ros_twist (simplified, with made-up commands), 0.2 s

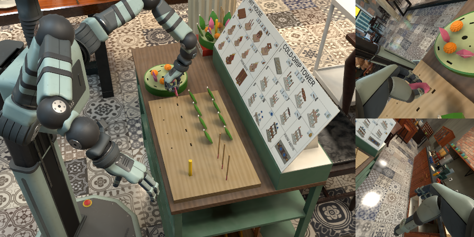R 443 -330 439, 0 0 -100, 100 0 0, 81, tips 13 -10 103, 18 89 104, 3 90 105, -11 90 102. L 337 449 111, 18 8 -98, 89 40 20, 7, tips 13 -28 104, 20 -48 105, 6 -48 105, -8 -34 53. Base. Camera 695 -876 1214, -19 71 -68, 97 24 -2

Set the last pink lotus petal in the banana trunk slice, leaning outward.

right_twist: {linear: {x: 0.000, y: 0.000, z: 0.000}, angular: {x: 0.00, y: 0.00, z: 0.00}}
right_gripper: {position: 0.081}
right_thumb: {thumb_x: 0.000, thumb_y: 0.000, thumb_z: 0.000}
right_index: {index_x: 0.000, index_y: 0.000, index_z: 0.000}
right_middle: {middle_x: 0.000, middle_y: 0.000, middle_z: 0.000}
right_ring: {ring_x: 0.000, ring_y: 0.000, ring_z: 0.000}
left_twist: {linear: {x: -0.063, y: 0.094, z: 0.106}, angular: {x: 0.00, y: 0.03, z: -0.68}}
left_gripper: {position: 0.004}
left_thumb: {thumb_x: 0.000, thumb_y: 0.000, thumb_z: 0.000}
left_index: {index_x: 0.000, index_y: 0.000, index_z: 0.000}
left_middle: {middle_x: 0.000, middle_y: 0.000, middle_z: 0.000}
left_ring: {ring_x: 0.000, ring_y: 0.000, ring_z: 0.000}
cmd_vel: {linear: {x: 0.000, y: 0.000}, angular: {z: 0.00}}
